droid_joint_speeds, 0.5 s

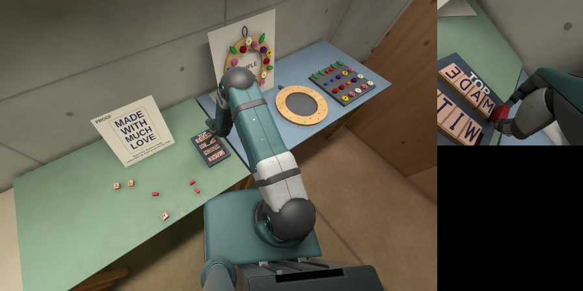R joints -15 66 103 -33 -14, 599 152 57, 15 -11 -98, 89 44 9, 13, tips 15 26 124, 15 64 125, 6 44 63. Torso joints 831. Base. Camera 6 168 945, 48 -4 -87, -8 -100 0

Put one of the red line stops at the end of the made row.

[-0.02, 0.03, -0.01, -0.02, 0.03, 1.00, 0.000, 0.000, 0.000, 0.000, 0.000, 0.000, 0.000, 0.000, 0.000, 0.000, 0.000, 0.000, 0.000]
